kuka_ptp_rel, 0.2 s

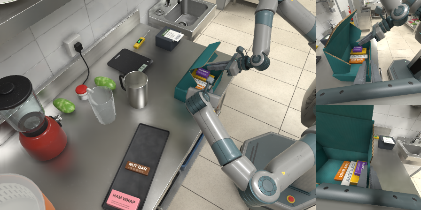R joints 121 6 -112 123 -123 90 126, 619 14 72, 84 -10 -54, -12 -99 0, 9. L joints 97 63 -81 101 -43 69 -53, 572 223 120, 2 -81 -59, -100 -2 0, 16. Torso joints 546. Base. Camera 460 981 968, 27 -55 -79, -91 -42 -1

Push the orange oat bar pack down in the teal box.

R: GRIP(7.5)
L: PTP_REL {A1 2.53, A2 2.26, A3 -1.26, A4 5.95, A5 -6.14, A6 -5.70, A7 11.37}
